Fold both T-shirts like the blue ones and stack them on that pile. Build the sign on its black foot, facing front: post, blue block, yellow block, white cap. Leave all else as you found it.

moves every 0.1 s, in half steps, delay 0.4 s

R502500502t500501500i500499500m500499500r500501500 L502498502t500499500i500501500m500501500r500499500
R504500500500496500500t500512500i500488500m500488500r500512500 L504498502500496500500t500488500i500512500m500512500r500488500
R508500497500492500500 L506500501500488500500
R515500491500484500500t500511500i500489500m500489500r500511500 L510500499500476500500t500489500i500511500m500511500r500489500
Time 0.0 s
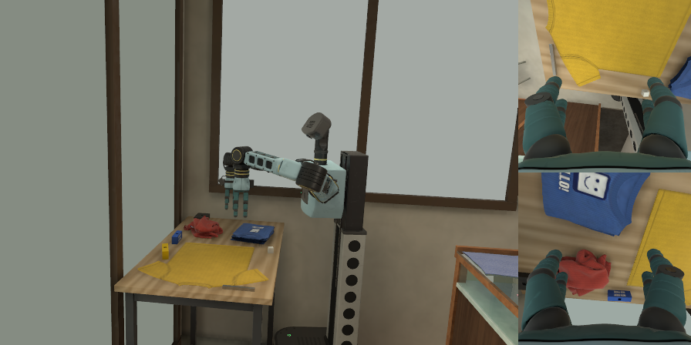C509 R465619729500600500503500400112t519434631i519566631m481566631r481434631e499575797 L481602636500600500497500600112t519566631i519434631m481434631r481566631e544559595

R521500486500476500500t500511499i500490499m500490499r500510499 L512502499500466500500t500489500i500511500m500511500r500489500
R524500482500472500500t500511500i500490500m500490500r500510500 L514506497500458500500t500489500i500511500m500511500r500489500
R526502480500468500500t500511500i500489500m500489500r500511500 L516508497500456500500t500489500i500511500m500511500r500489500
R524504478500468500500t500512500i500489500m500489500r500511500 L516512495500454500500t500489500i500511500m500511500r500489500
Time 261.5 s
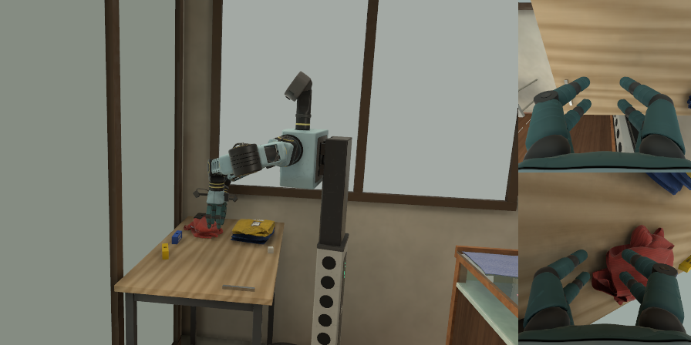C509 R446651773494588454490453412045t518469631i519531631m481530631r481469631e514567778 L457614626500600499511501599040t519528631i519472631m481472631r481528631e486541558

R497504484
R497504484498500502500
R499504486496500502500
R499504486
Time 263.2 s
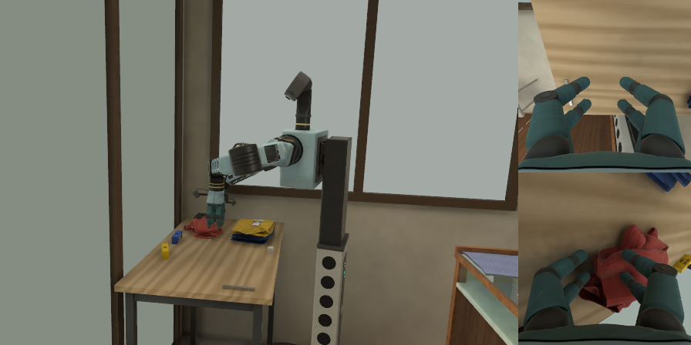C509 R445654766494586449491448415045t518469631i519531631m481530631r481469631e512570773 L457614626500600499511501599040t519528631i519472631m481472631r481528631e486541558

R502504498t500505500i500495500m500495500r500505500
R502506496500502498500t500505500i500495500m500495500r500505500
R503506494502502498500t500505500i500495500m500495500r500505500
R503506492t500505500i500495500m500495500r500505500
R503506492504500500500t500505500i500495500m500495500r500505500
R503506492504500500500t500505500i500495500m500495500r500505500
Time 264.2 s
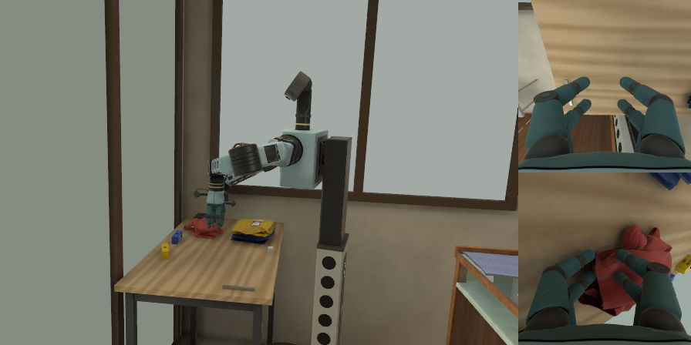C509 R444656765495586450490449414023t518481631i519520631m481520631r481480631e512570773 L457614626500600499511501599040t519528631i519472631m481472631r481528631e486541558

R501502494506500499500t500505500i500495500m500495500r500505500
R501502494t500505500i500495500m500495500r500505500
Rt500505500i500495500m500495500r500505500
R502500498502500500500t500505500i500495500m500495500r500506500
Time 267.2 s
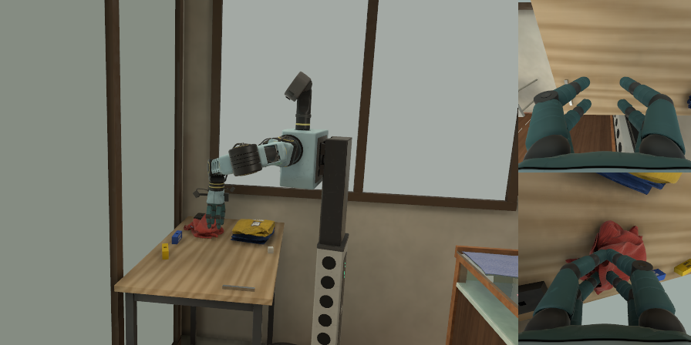C509 R444632757496596473489473404000t518498631i519507633m481508632r481491633e516551785 L457614626500600499511501599040t519528631i519472631m481472631r481528631e486541558

R500426448520500496500
R501428446520500498500
R501434446520500498500
R500442448518500498500
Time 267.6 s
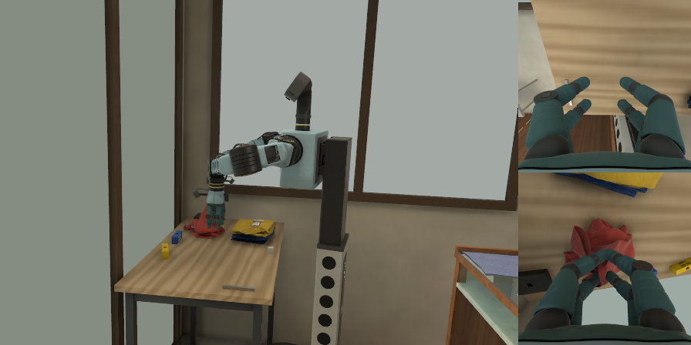C509 R444620750498599483489483402000t518498631i519507633m481508632r481491633e514543784 L457614626500600499511501599040t519528631i519472631m481472631r481528631e487542558

R502454456516500497500e472466472
R503464466512500499500
R504478478
R503488490
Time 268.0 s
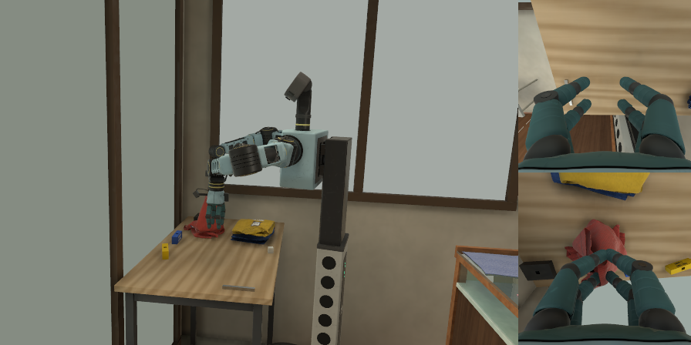C509 R444610742499600494488494401000t518498631i519507633m481508632r481491633e510537781 L457614626500600499511501599040t519528631i519472631m481472631r481528631e487542558

hold
hold
hold
hold
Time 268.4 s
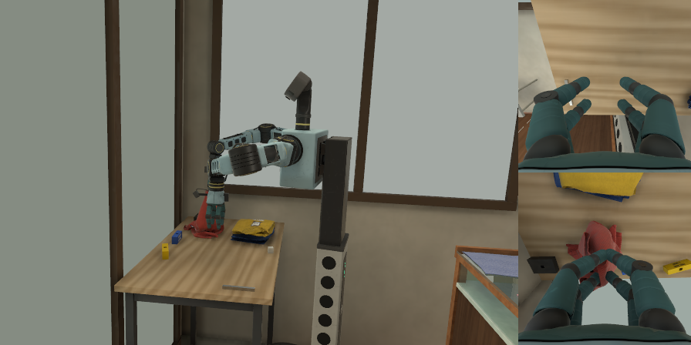C509 R444606738500600500488500401000t518498631i519507633m481508632r481491633e508534778 L457614626500600499511501599040t519528631i519472631m481472631r481528631e486541558

hold
hold
hold
hold
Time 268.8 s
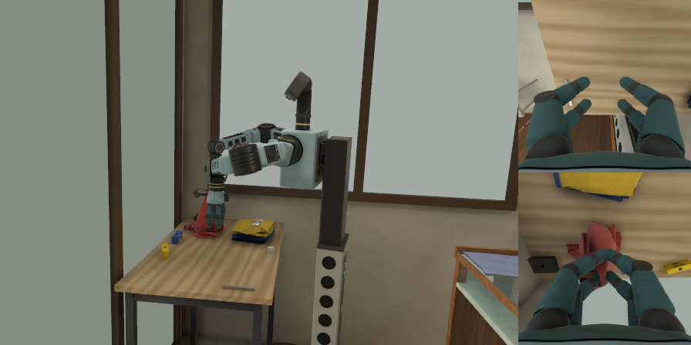C509 R444606738500600500488500401000t518498631i519507633m481508632r481491633e507534778 L457614626500600499511501599040t519528631i519472631m481472631r481528631e486541558

hold
hold
hold
hold
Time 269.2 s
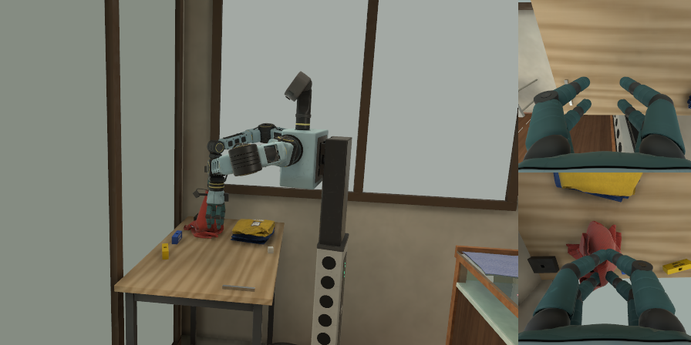C509 R444606738500600500488500401000t518498631i519507633m481508632r481491633e507534778 L457614626500600499511501599040t519528631i519472631m481472631r481528631e486541558

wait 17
R502496500 L502494500
R502486500e496486496 L502486500e498486502
R502470500e496472496 L502470500e498472502
R504454500e498456498 L504454500e498458502
R504438500e498448498 L504438500e500450500
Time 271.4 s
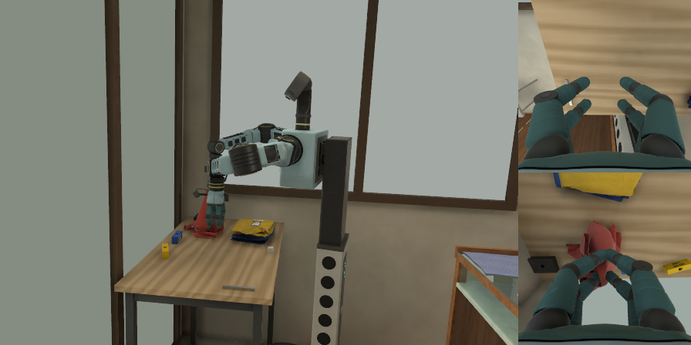C509 R444606738500600500488500401000t518498631i519507633m481508632r481491633e508534778 L457614626500600499511501599040t519528631i519472631m481472631r481528631e487541558

R504436500e498446498 L504436500e500446500
R504438500e498446498 L502438500e498446502
R504444500e498450498 L502446500e496448502
R502452502e496454498 L502452500e496450502
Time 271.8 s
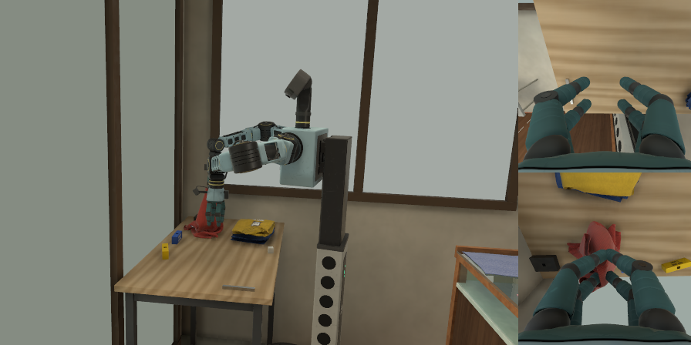C509 R444601738500600500488500401000t518498631i519507633m481508632r481491633e508528778 L457609626500600499511501599040t519528631i519472631m481472631r481528631e487536558

R502454502e496454498 L502454500e496450502
R502452502e496452498 L502450500e496448502
R504448500e496448498 L502446500e496446502
R504442500e498446498 L504442500e498444502
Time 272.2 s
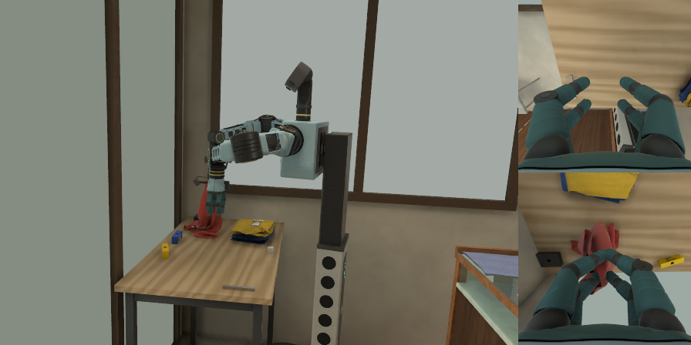C509 R444592738500600500488500401000t518498631i519507633m481508632r481491633e508520778 L457600626500600499511501599040t519528631i519472631m481472631r481528631e487528557

R504444500e496446498 L504444500e496444502
R504444500e496446498 L504444500e496444502
R504444500e496446498 L502444502e496444502
R504448500e496448498 L502448502e496444504
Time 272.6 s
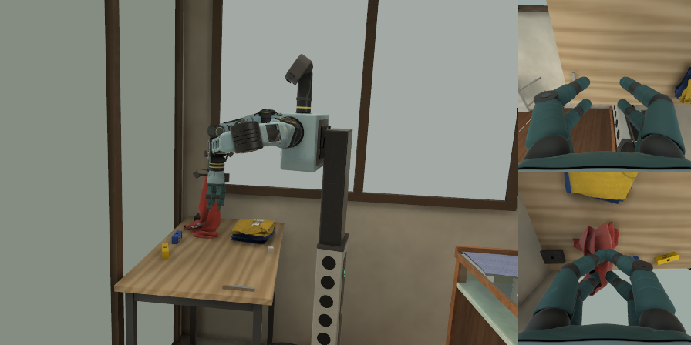C509 R444584738500600500488500401000t518498631i519507633m481508632r481491633e508512778 L457593626500600499511501599040t519528631i519472631m481472631r481528631e487520557

R502458500e496454496 L502460500e494448503
hold
hold
hold
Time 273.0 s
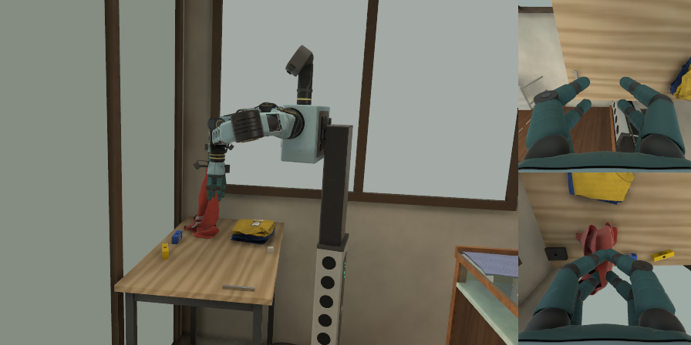C509 R444576738500600500488500401000t518498631i519507633m481508632r481491633e508503778 L457584626500600499511501599040t519528631i519472631m481472631r481528631e487512557

hold
hold
R504498502
hold
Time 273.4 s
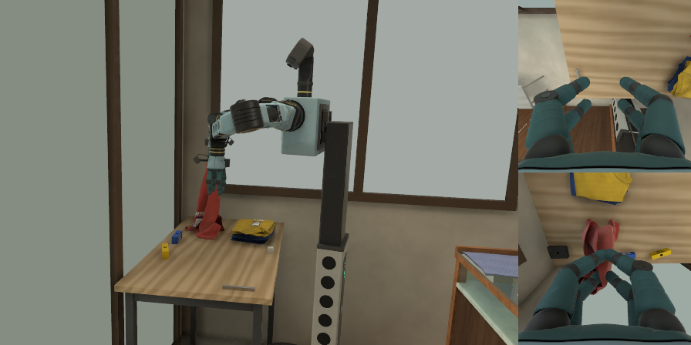C509 R444572738500600500488500401000t518498631i519507633m481508632r481491633e507500778 L457580626500600499512501599040t519528631i519472631m481472631r481528631e487508558

hold
R506486499
R506472495
R509450489
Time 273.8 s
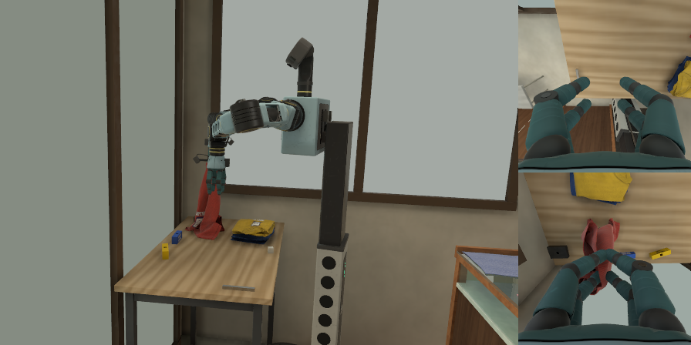C509 R444572738500600500488500401000t518498631i519507633m481508632r481491633e507500778 L457580626500600499511501599040t519528631i519472631m481472631r481528631e487508558

R512434481
R514422473500500498500
R515420467
R516420459502498500500e495462486
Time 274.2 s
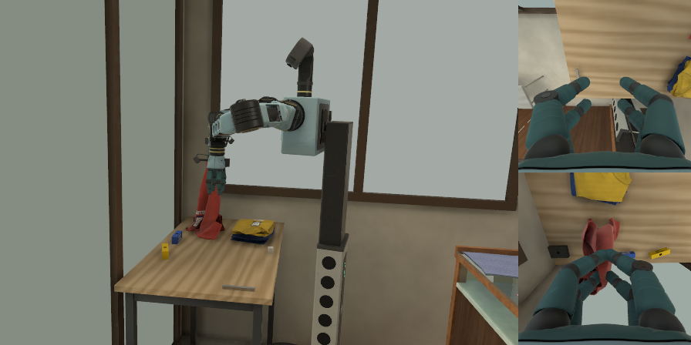C509 R444569737500600500488500401000t518498631i519507633m481508632r481491633e508498778 L457580626500600499511501599040t519528631i519472631m481472631r481528631e487508558

R516426453502498504500e495458484
R517430445501500506500e495462484
R517438439501500508500e494466481
R518442433501500510500
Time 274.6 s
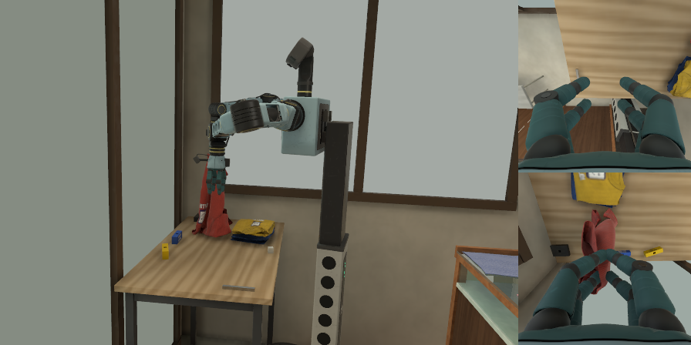C509 R446557732500600500489500401000t518498631i519507633m481508632r481491633e508494777 L457580626500600499511501599040t519528631i519472631m481472631r481528631e487508558

R516448429501500510500 L504498502
R517454423501500510500
R515460421501500510500
R515468421499500510500
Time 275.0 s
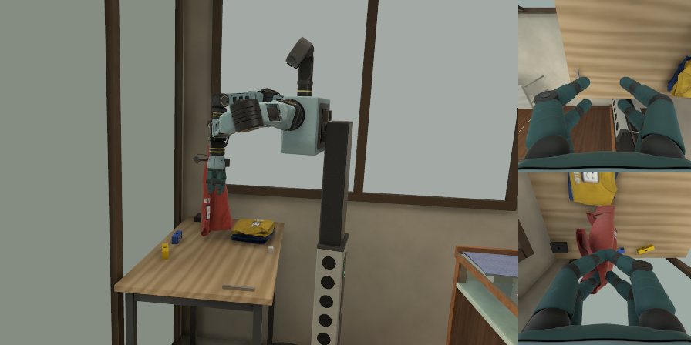C509 R448547724496600501489501401000t518498631i519507633m481508632r481491633e507488774 L457580626500600499511501599040t519528631i519472631m481472631r481528631e487507558

R512474427499500510500
R511480437499500508500e485480465
R510486451499500506500
R509492469
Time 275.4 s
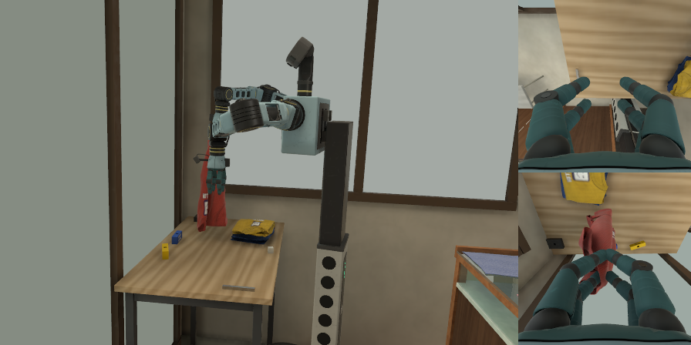C509 R450541712491600502489501401000t518498631i519507633m481508632r481491633e505484769 L457580626500600499511501599040t519528631i519472631m481472631r481528631e486507558

hold
R504496494
hold
hold
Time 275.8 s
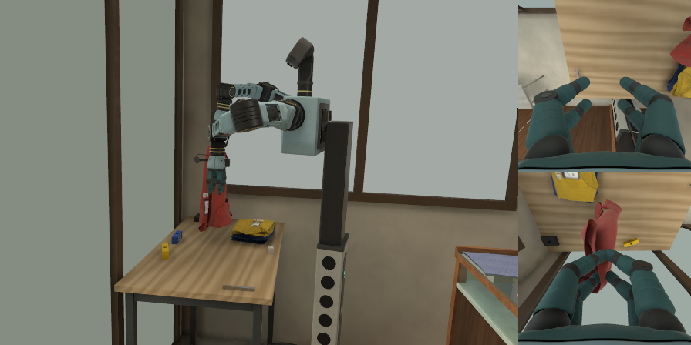C509 R451538703487599502489500401000t518498631i519507633m481508632r481491633e503481764 L457580626500600499511501599040t519528631i519472631m481472631r481528631e486507558

hold
hold
hold
hold
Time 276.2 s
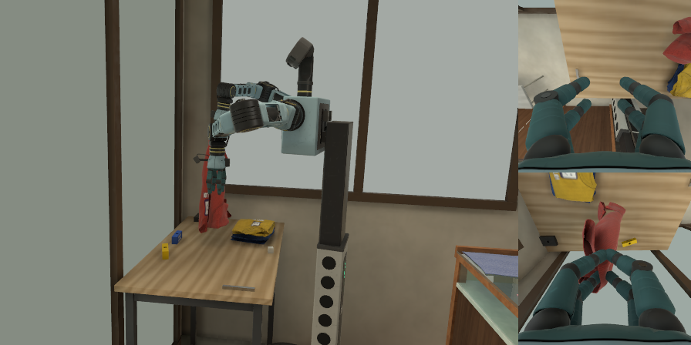C509 R451538702487599502489500401000t518498631i519507633m481508632r481491633e502481764 L457580626500600499511501599040t519528631i519472631m481472631r481528631e486507558

hold
hold
hold
hold
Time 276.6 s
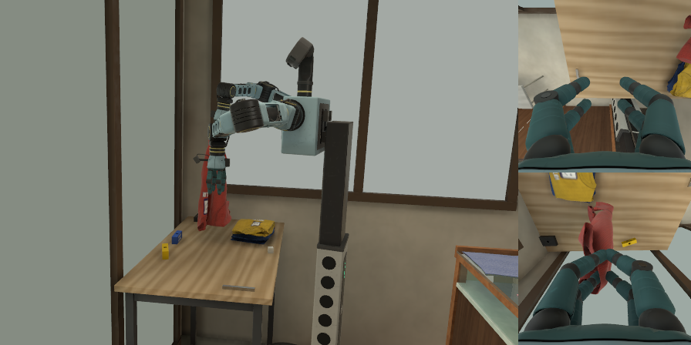C509 R451538702487599502489500401000t518498631i519507633m481508632r481491633e502481764 L457580626500600499511501599040t519528631i519472631m481472631r481528631e486507558

hold
hold
hold
hold
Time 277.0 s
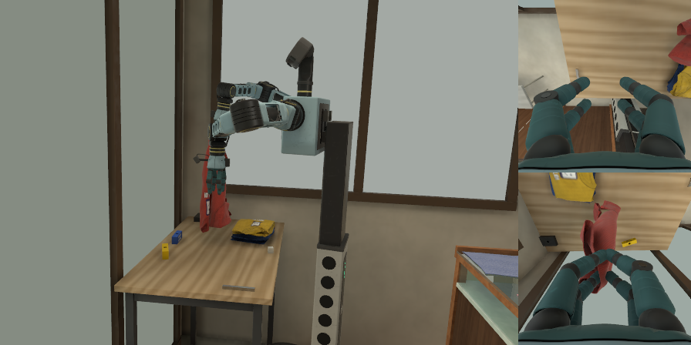C509 R451538702487599502489500401000t518498631i519507633m481508632r481491633e502481764 L457580626500600499511501599040t519528631i519472631m481472631r481528631e486507558

hold
hold
hold
hold
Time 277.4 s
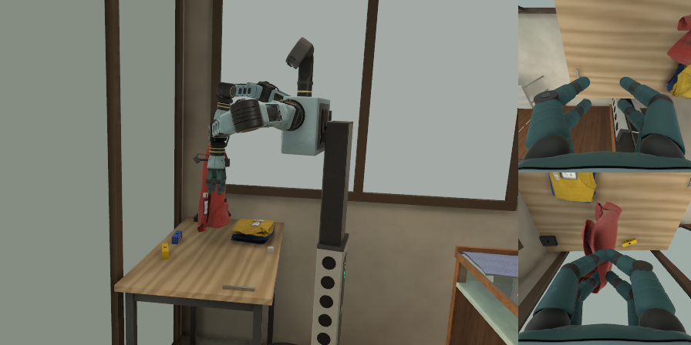C509 R451538702487599502489500401000t518498631i519507633m481508632r481491633e502481764 L457580626500600499511501599040t519528631i519472631m481472631r481528631e486507558

hold
hold
hold
hold
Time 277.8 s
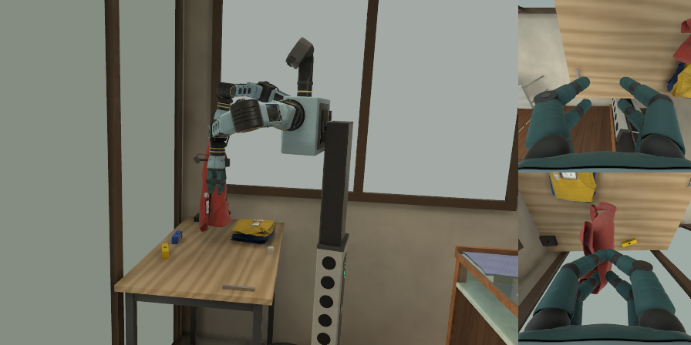C509 R451538702487599502489500401000t518498631i519507633m481508632r481491633e502481764 L457580626500600499511501599040t519528631i519472631m481472631r481528631e486507558

hold
hold
hold
hold
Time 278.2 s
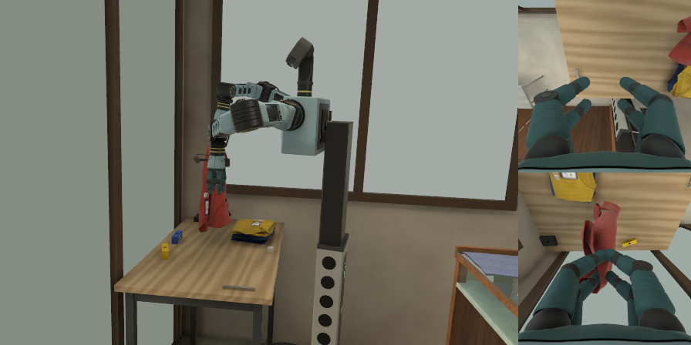C509 R451538702487599502489500401000t518498631i519507633m481508632r481491633e502481764 L457580626500600499511501599040t519528631i519472631m481472631r481528631e486507558

hold
hold
hold
hold
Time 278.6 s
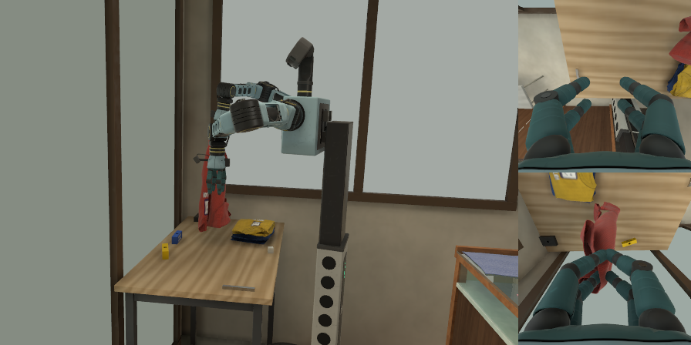C509 R451538702487599502489500401000t518498631i519507633m481508632r481491633e502481764 L457580626500600499511501599040t519528631i519472631m481472631r481528631e486507558

hold
hold
hold
hold
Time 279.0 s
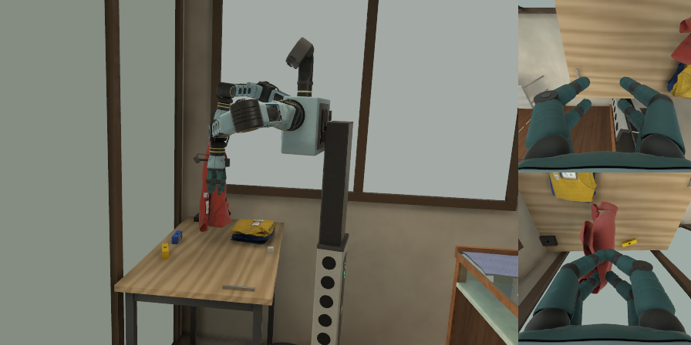C509 R451538702487599502489500401000t518498631i519507633m481508632r481491633e502481764 L457580626500600499511501599040t519528631i519472631m481472631r481528631e486507558

hold
hold
hold
hold
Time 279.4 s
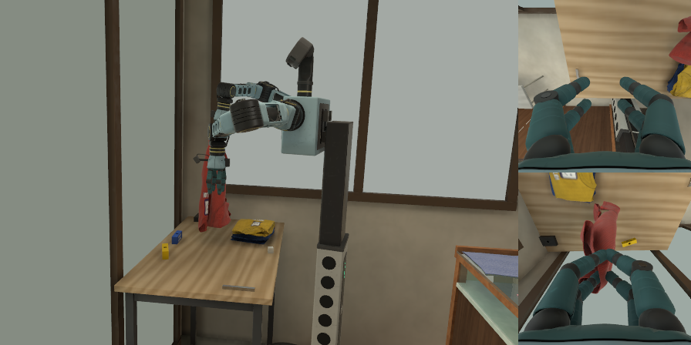C509 R451538702487599502489500401000t518498631i519507633m481508632r481491633e502481764 L457580626500600499511501599040t519528631i519472631m481472631r481528631e486507558

hold
hold
hold
hold
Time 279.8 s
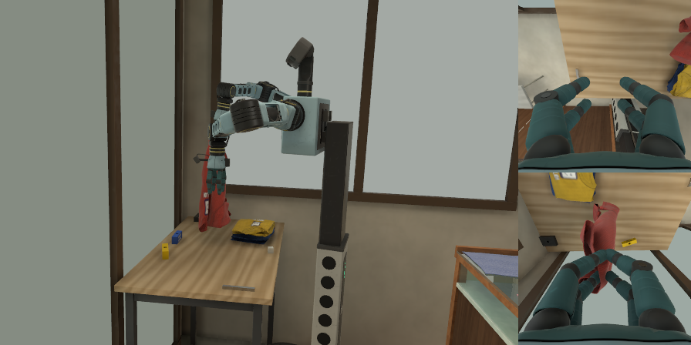C509 R451538702487599502489500401000t518498631i519507633m481508632r481491633e502481764 L457580626500600499511501599040t519528631i519472631m481472631r481528631e486507558

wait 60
R500500504 B498499501
R496500506 B496499502
R491498507 B494498503
R487496509500502502500 B492497504
R481498510 B489496506
R477498514500504502500 B488496507
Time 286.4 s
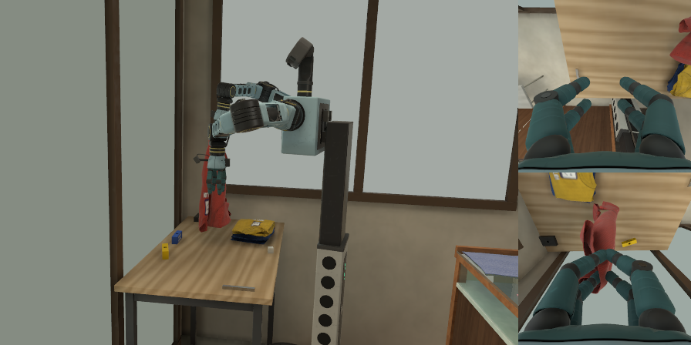C509 R451538702487599501489500401000t518498631i519507633m481508632r481491633e503481764 L458580626500600499511501599040t519528631i519472631m481472631r481528631e488507558

R473498514 B487495507
R469498515500504500500 B486495507
R464500517500504500500 B485495508
R466500517500506500500 B485495508
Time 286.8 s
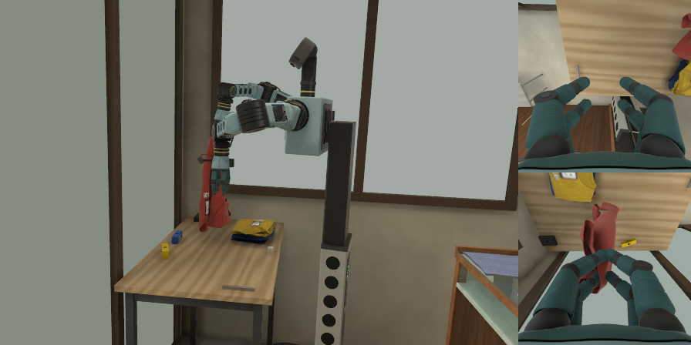C509 R452538701487599501490500401000t518498631i519507633m481508632r481491633e505482763 L463580624500600499510501600040t519528631i519472631m481472631r481528631e494507557

R467498515 B485494508
R469498515502504502500 B486495507
R470498518500504502500 B487495507
R473500516 B489496506
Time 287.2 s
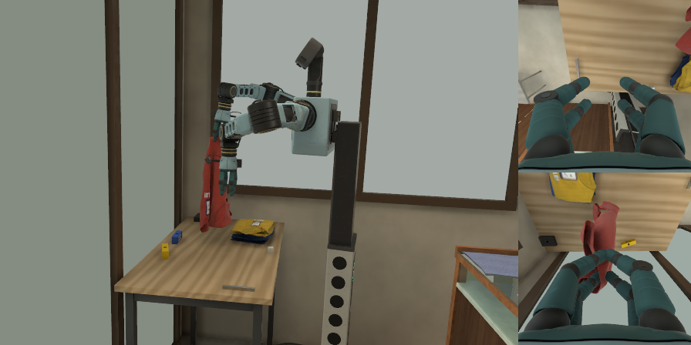C509 R452538701487599501490500401000t518498631i519507633m481508632r481491633e508483760 L471580622500600499507501600040t519528631i519472631m481472631r481528631e503507555

R475500512500504500500 B490497505
R479500510 B492498504
R485498507e497496490 B494498503
hold
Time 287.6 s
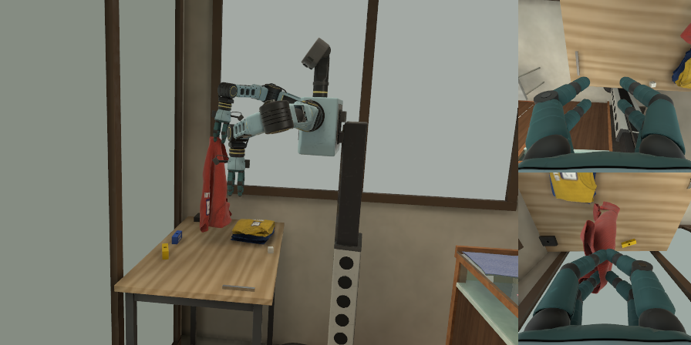C509 R452538701487599501489500401000t518498631i519507633m481508632r481491633e511484758 L478580621500600499505501600040t519528631i519472631m481472631r481528631e511507555

R497498506
hold
hold
hold
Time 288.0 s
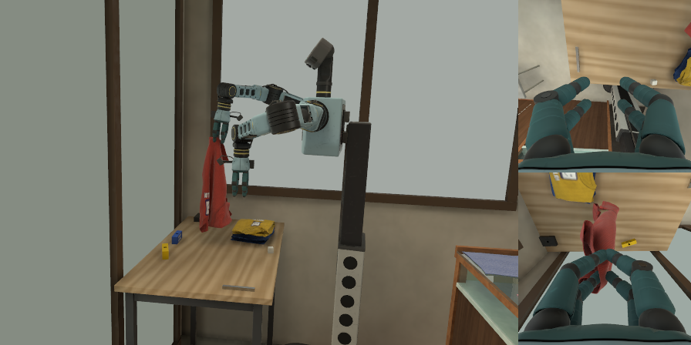C509 R451538701487599502489500401000t518498631i519507633m481508632r481491633e512484756 L481580620500600499505500600040t519528631i519472631m481472631r481528631e514507554

hold
hold
hold
hold
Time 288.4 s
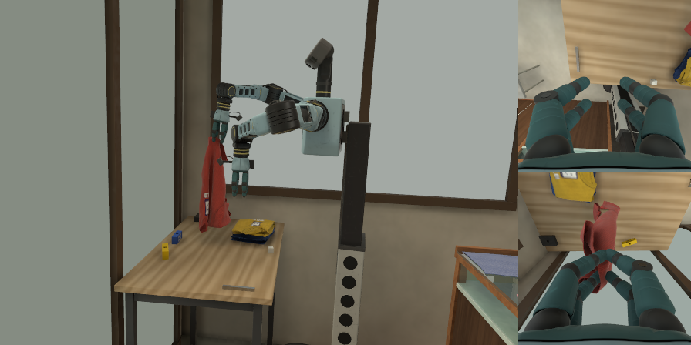C509 R450538702487599502489500401000t518498631i519507633m481508632r481491633e512484756 L480580620500600499505501600040t519528631i519472631m481472631r481528631e514507554

hold
hold
R504500502500492500500 L497498506502504502500t500503500i500497500m500498500r500503500
R504498500502482500500 L491498509505510506500
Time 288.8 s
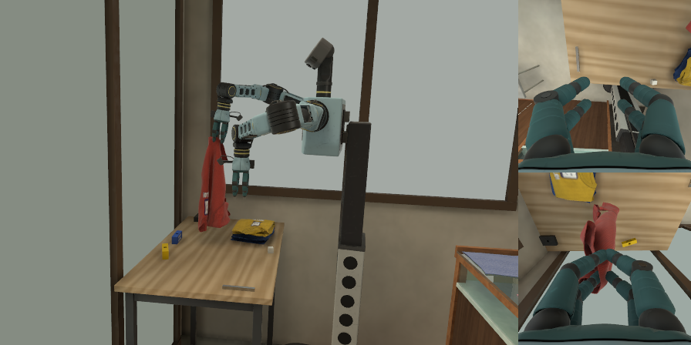C509 R451538702487599502489500401000t518498631i519507633m481508632r481491633e512484756 L481580620500600499505501600040t519528631i519472631m481472631r481528631e514507554

R504498502504470500500 L481500516509516509500
R504498502506460501500 L474500520513522513500
R504498502506454501500 L468500523515526515500
R504498500506450499500 L468500523517528515500
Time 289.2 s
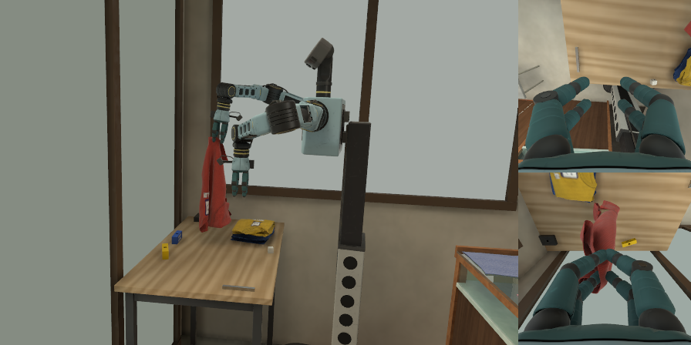C509 R451538702487599502492501400000t518498631i519507633m481508632r481491633e512484756 L480580621499600500506500600043t519530631i519471631m481471631r481529631e514507554

R504498500506450499500 L468500525517528515500
R506498501508448499500 L470500526517528515500
R506498503508448501500e498500498 L470498526517528515500
R504498502508448501500 L470498526517528515500
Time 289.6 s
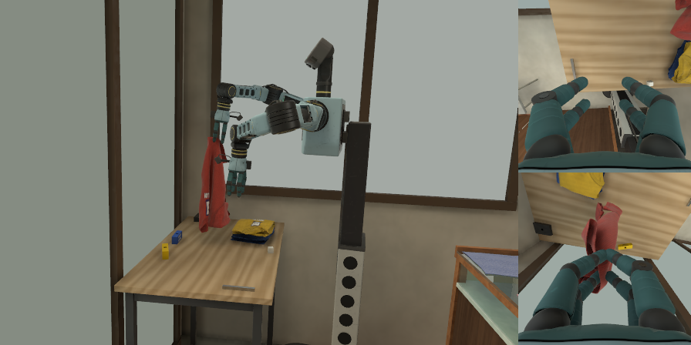C509 R451538702487599501515503401000t518498631i519507633m481508632r481491633e512485756 L475580624493599508519494598045t519531631i519470631m481470631r481530631e514507554

R504498502506450501500 L472498526519528516500
R504498502506450501500 L474498526519528518500
R504500502506450499500 L474498526519528518500
R504500500506450499500 L474500526517528517500
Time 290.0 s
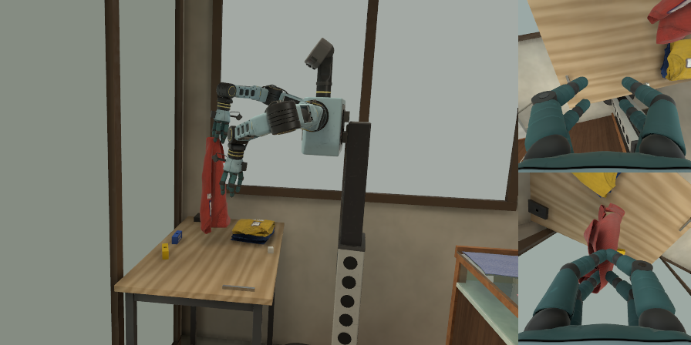C509 R451538702487599502541507409000t518498631i519507633m481508632r481491633e512486756 L469581628488598518534487593045t519531631i519470631m481470631r481530631e514508554

R504500500508448499500 L476500526517528515500
R504498500508448501500e500500498 L476500526517528515500
R504498502508448501500 L478498526517528515500
R504498502506450501500 L480498524517526515500
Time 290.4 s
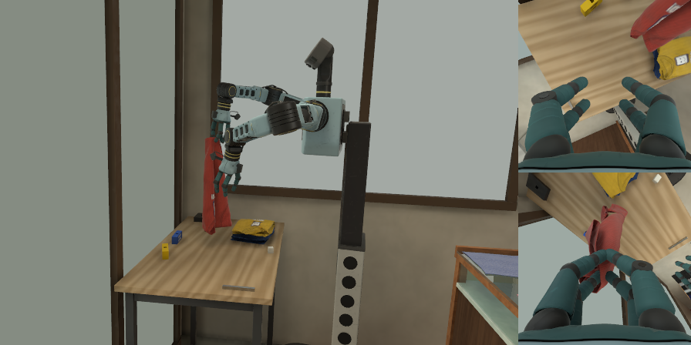C509 R451538702487599501564510424000t518498631i519507633m481508632r481491633e512487757 L465580632483594530549482585045t519531631i519470631m481470631r481530631e515508554

R504498502506450501500 L482498525517526517500
R504498502506450499500 L484498527519524518500
R504498502506450499500 L484498527518524520500
R504498502508450499500 L484498527518522520500
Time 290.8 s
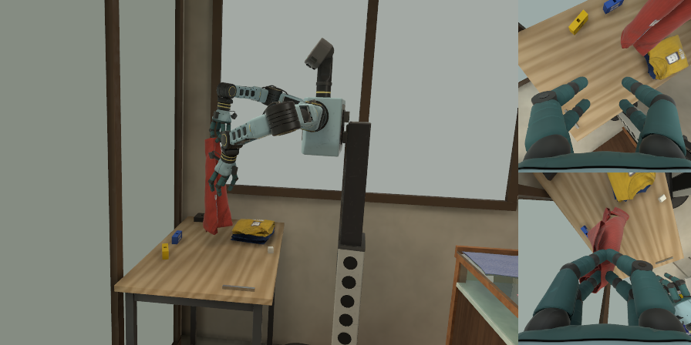C509 R451538702486599502582512444000t518498631i519507633m481508632r481491633e512487757 L461581636481590540562480575045t519531631i519470631m481470631r481530631e514508554

R504498502508448501500e498498498 L484498527518522520500
R504498500508448501500 L484496527518522522500
R504498500506448501500 L486494527518522522500
R504500502506450499500 L486494527518520520500
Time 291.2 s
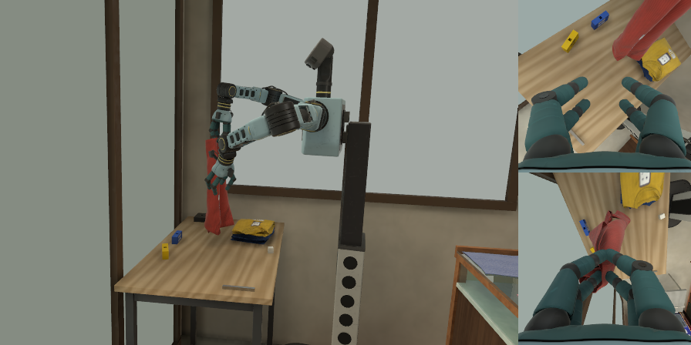C509 R451538702487599501594513468000t518498631i519507633m481508632r481491633e511488757 L457580640478583551573479565045t519531631i519470631m481470631r481530631e514509555

R504500502506450499500 L488494527518520520500
R504500502506450499500 L486492527518520520500
R504498502506450501500 L488492527518522520500
R504498502508448501500 L488492527518522520500
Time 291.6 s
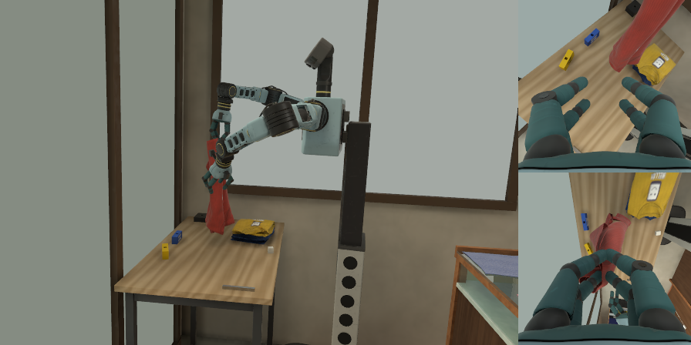C509 R451538702486599502599514496000t518498631i519507633m481507632r481491633e511488757 L455580644477575561583482554045t519531631i519470631m481470631r481530631e512509555

R504498502508448501500e500498498 L488492527518522522500
R504498500508448499500 L488490527520520522500
R504498500506450499500 L490490527520520522500
R504498502506450499500 L490488527518520522500
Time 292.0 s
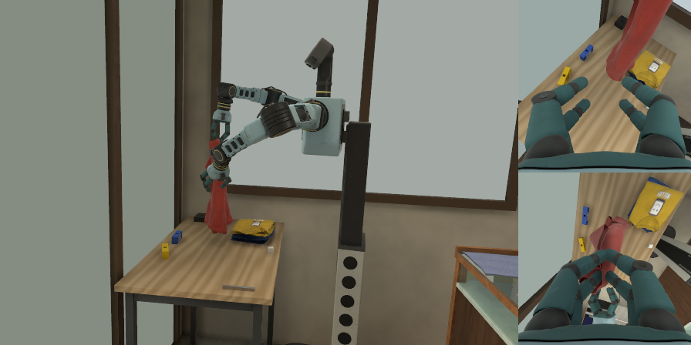C509 R451538702486599501596513523000t518498631i519507633m481507632r481491633e511489757 L452579648477567571590486542045t519531631i519470631m481470631r481530631e510509556

R504498502506452501500 L492488527516520519500
R504498502506456501500 L496488528517520517500e491530509
R504498502506464501500 L498490524515516515500e497540508
R504498502504472500500 L499494516511512513500e504542504
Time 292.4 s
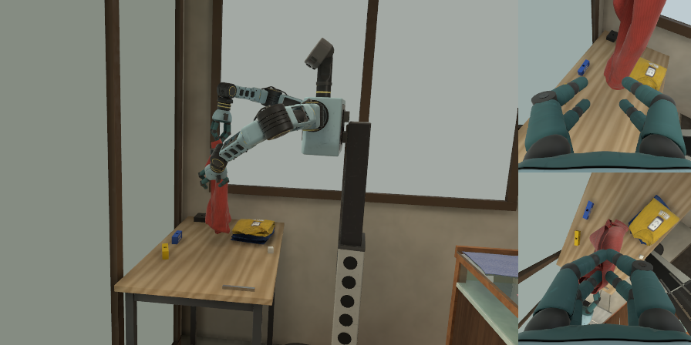C509 R451538701486599501587511549000t518498631i519507633m481507632r481491633e511489757 L450577652478557580595493531045t519531631i519470631m481470631r481530631e508512558

R504500500502482500500 Le506532503
hold
hold
L504498502
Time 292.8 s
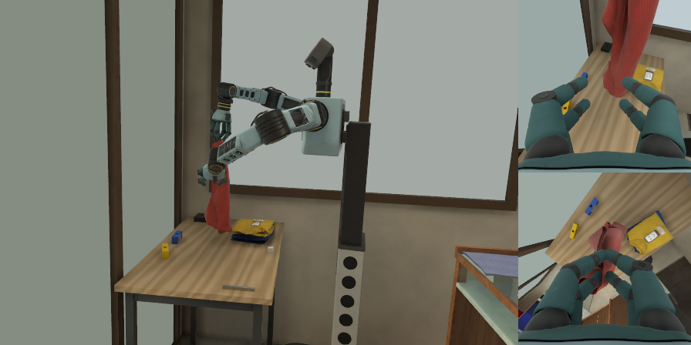C509 R451538702486599502575509566000t518498631i519507633m481507632r481491633e511489757 L449576656482549585598499522045t519531631i519470631m481470631r481530631e507516559

hold
R504498502
hold
hold
